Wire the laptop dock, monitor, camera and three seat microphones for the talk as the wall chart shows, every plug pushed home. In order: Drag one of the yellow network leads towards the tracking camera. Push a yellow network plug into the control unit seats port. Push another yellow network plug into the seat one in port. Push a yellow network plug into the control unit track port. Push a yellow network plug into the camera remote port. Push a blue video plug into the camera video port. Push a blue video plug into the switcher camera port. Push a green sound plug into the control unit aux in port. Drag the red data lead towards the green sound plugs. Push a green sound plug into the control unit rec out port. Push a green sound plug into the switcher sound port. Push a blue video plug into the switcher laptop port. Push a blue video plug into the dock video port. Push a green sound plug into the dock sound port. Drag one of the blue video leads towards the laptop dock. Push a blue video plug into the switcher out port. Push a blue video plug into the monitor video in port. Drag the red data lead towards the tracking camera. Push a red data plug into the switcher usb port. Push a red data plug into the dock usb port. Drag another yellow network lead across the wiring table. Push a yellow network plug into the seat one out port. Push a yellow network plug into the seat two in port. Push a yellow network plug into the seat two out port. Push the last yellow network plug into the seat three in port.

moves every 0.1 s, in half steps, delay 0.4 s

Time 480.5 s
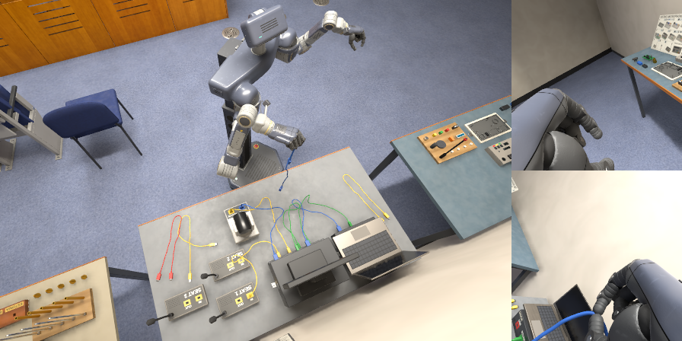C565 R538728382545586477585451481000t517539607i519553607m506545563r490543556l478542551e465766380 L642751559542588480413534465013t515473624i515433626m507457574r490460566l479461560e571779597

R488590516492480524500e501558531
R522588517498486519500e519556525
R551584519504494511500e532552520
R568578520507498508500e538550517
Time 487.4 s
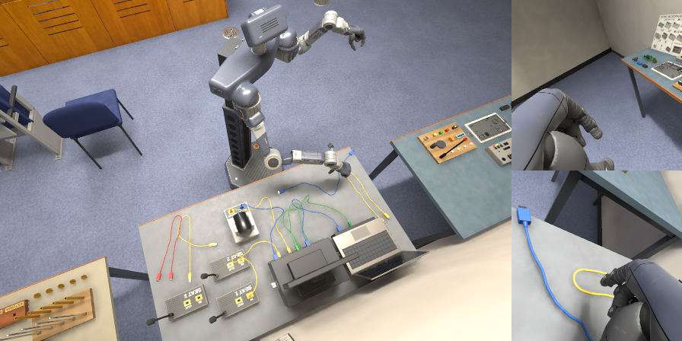C565 R625850412500600500600500503070t516489623i515604624m506544574r490540566l478539560e521797406 L642751559542588480413534465013t515473624i515433626m507457574r490460566l479461560e571779597

R462414478505518496500t500512500e468498475
R446406468506524495500t500511500i500494499
R435408463508526493500t500512500i500491500
R429410458508528493500t500511500i500490500
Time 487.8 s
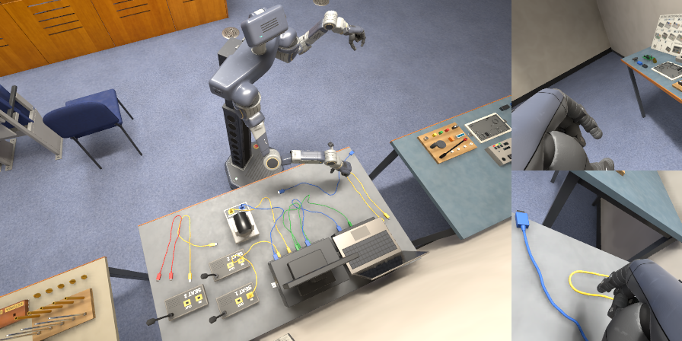C565 R623842411501600501600499501049t515503625i515590627m506544574r490540566l478539560e519796404 L642751559542588480413534465013t515473624i515433626m507457574r490460566l479461560e571779597

R428414456508528493500t500509500i500490500
R426416455508530493500t500507500i500489500
R424418451508530493500t500500499i500497499e460502489
R421420451508528493500t501507498i501491498m500500498r500500498l501500499e463498486
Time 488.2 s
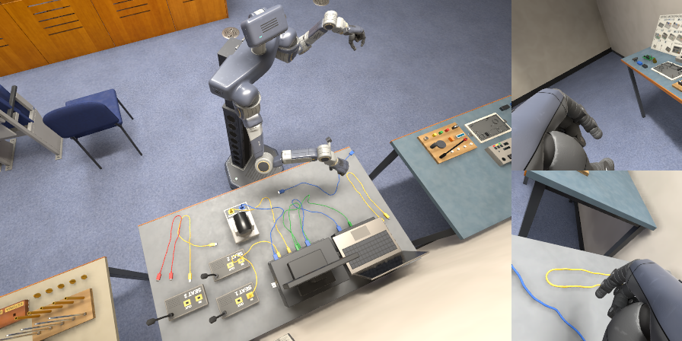C565 R613825405506600505599495484033t515515625i515583626m506544574r490540566l478539560e511798401 L642751559543588480413534465013t515473624i515433626m507457574r490460566l479461560e571779597

R420422450505528494500t500500499i500496500m500500499r500500499l501500500e466496489
R418424449503530492500t501506499i501491499m500500499r500500499l500500499e469494488
R418424449503530492500t500509499i501489498m500500497r500500497l500500498
R418426449502530491500t500500501i500499500m500500501r500500501l500500501
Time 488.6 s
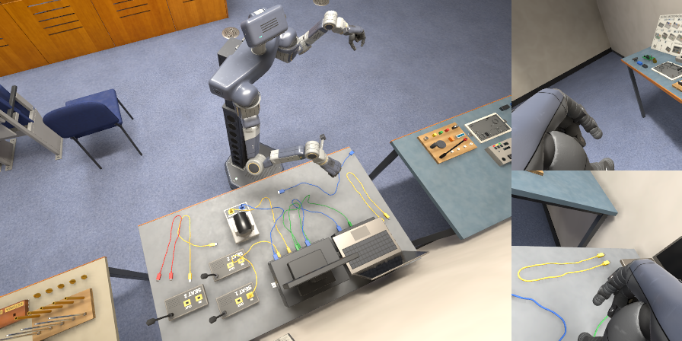C565 R597806395513599508592491462022t515522624i515574625m506544574r490540566l478539560e501800400 L642751559542588480413534465013t515473624i515433626m507457574r490460566l479461560e571779597

R418428449502530491500t500504500i500496500m500500499r500500499l500501500
R419428447500530490500t500494501i499507501m500500502r500500502l500500502
R418428446500530490500i499505501m500500502e473478476
R416430448499530489500t499496501e468474475
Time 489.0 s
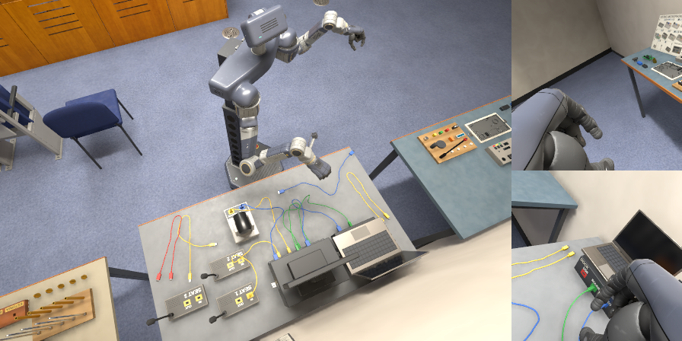C565 R580790384521598506581486443008t516530623i516562624m506544572r490540564l479539558e493799398 L642751559543588480413534465013t515473624i515433626m507457574r490460566l479461560e571779597

R416432448499532489500
R415434447496532489500
R415434447494532488500
R418436449494534488500
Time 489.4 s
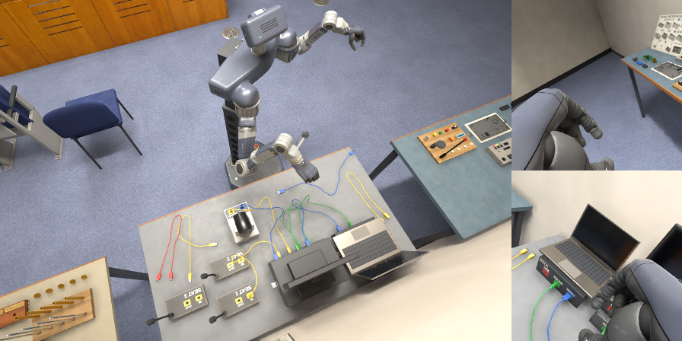C565 R563774372530595501564480426016t516525624i515568625m507543574r490540566l478539560e488796394 L642751559543588480413534465013t515473624i515433626m507457574r490460566l479461560e571779597

R422440450491536488500
R436452458492532491500e474478488
R452468470495524494500e479482491
R471480482495514496500
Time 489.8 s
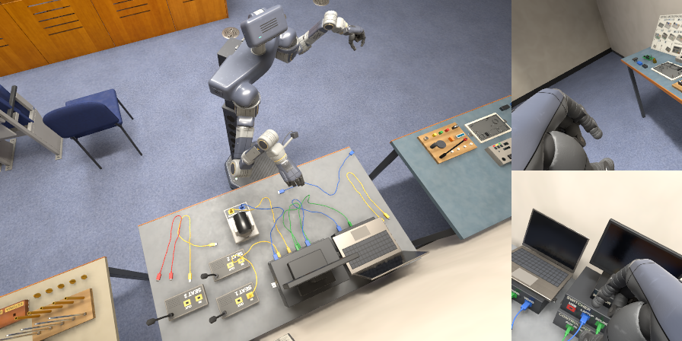C565 R545760360538592489542473413017t515525625i515569626m507543575r490540566l478539560e481791390 L642751559543588480413534465013t515473624i515433626m507457574r490460566l479461560e571779597

hold
hold
R499500502500500500500
hold
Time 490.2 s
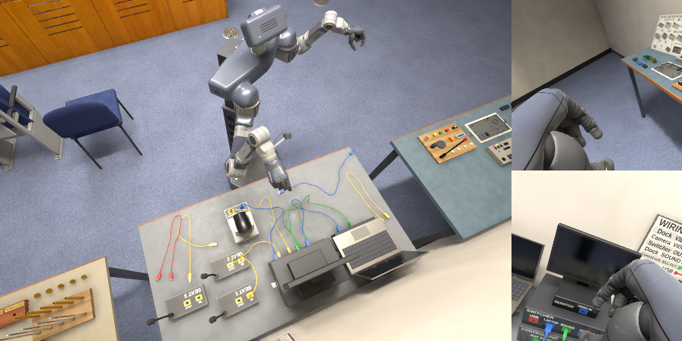C565 R533751352540589477521466408017t515525625i515569626m507543575r490540566l478539560e476786387 L642751559543588481413534465013t515473624i515433626m507457574r490460566l479461560e571779597

hold
hold
R498500503
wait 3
B500498499
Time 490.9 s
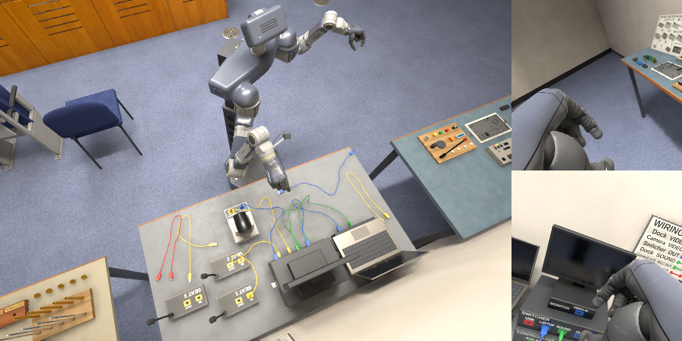C565 R532750351540588476520466408017t515525625i515569626m507543575r490540566l478539560e476786387 L642751559543588481413534465013t515473624i515433626m507457574r490460566l479461560e571779597

B499493497
B498485495
B497478492
B495471489
B494464487
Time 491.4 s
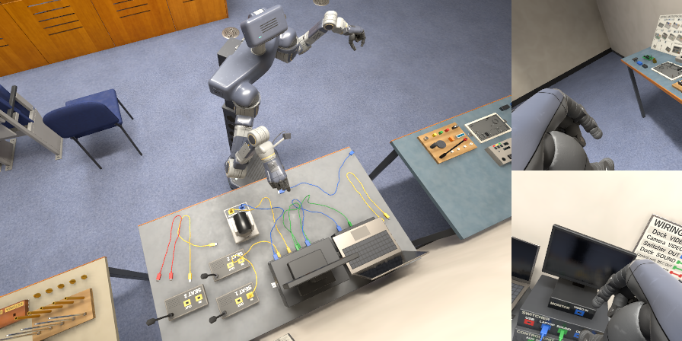C565 R532750351540589476520466408017t515525625i515569626m507543575r490540566l478539560e475786387 L642751559542588480413534465013t515473624i515433626m507457574r490460566l479461560e571779596

B494458485
B493453482
R498500499 B492448480
B491443479
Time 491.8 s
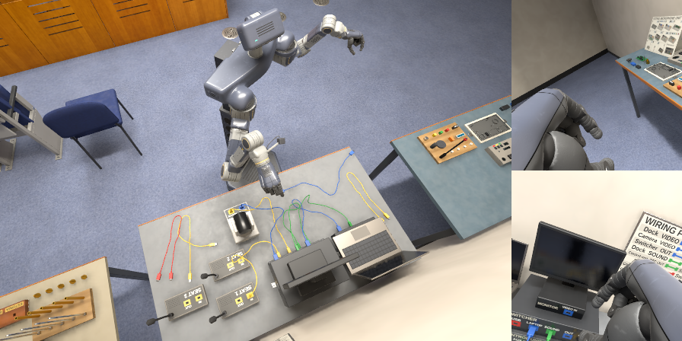C565 R524750344539589474518465408017t515525625i515569626m507543575r490540566l478539560e467786380 L638751548542588479412534467013t515473624i515433626m507457574r490460566l479461560e568779587

B490439478
B489437476
B489435475
B489433474
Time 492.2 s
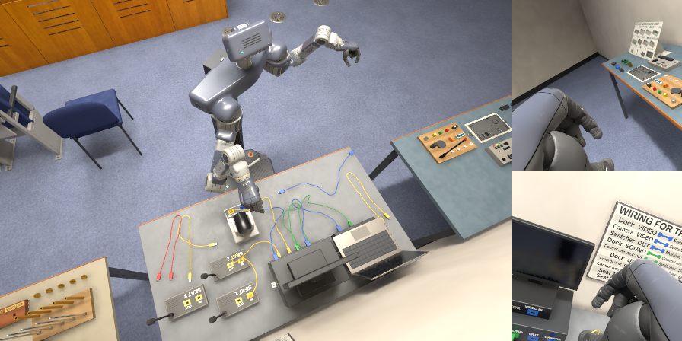C565 R503750326538589473513466407017t515525625i515569626m507543575r490540566l478539560e449786366 L628751524541588477410534472013t515473624i515433626m507457574r490460566l479461560e560779567

B489432474
B489432475
B489433475
B489435476
